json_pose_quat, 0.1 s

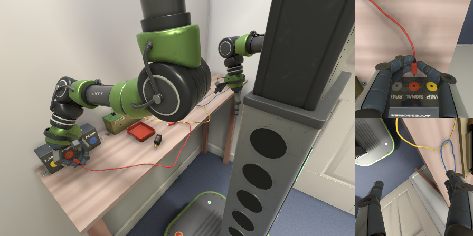R 177 -242 84, 28 -17 -94, 89 -32 32, 126, tips 0 -75 146, 12 74 147, -12 74 147. L 346 372 44, 1 0 -100, -6 100 0, 6, tips 0 13 144, 12 -9 146, -12 -10 147. Base. Camera -183 396 464, 62 -56 -55, -69 -72 -5
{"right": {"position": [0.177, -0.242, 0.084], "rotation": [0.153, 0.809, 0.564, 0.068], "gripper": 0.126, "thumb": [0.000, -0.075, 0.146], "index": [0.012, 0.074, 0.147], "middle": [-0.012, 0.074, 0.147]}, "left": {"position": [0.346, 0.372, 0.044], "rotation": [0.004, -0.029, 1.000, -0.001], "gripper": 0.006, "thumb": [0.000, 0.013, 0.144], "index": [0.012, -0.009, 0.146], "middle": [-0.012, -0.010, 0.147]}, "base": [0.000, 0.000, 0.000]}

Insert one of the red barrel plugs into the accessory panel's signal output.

{"left": {"position": [0.351, 0.373, 0.045], "rotation": [0.004, -0.024, 1.000, -0.001], "gripper": 0.000, "thumb": [0.000, 0.002, 0.140], "index": [0.012, 0.000, 0.143], "middle": [-0.012, 0.000, 0.143]}}
